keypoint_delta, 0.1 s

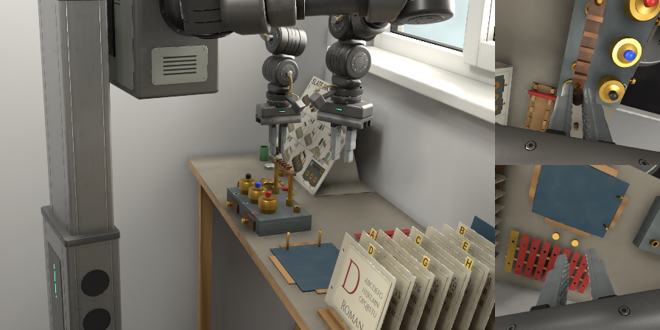R 217 448 1498, 0 100 0, -77 0 64, 22. L 92 534 1830, 0 100 0, -94 0 -34, 12. Base. Camera 701, 1 30 95, 100 -3 0

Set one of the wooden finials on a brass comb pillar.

R500500500 L500502501506500502496500498 B500500500
